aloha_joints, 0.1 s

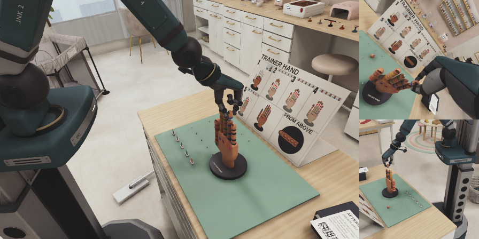R joints -9 25 122 -5 -13, 568 85 265, 4 -13 -99, 94 33 0, 4, tips 15 33 124, 16 59 125, 6 45 63. Torso joints 718. Base. Camera 465 -512 685, -7 81 -58, 99 0 -12
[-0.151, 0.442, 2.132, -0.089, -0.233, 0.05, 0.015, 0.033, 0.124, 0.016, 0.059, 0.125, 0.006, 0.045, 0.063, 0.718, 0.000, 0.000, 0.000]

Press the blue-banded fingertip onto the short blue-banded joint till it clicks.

[-0.174, 0.454, 2.125, -0.093, -0.229, 0.00, 0.016, 0.043, 0.121, 0.018, 0.050, 0.122, 0.006, 0.045, 0.062, 0.718, 0.000, 0.000, 0.000]
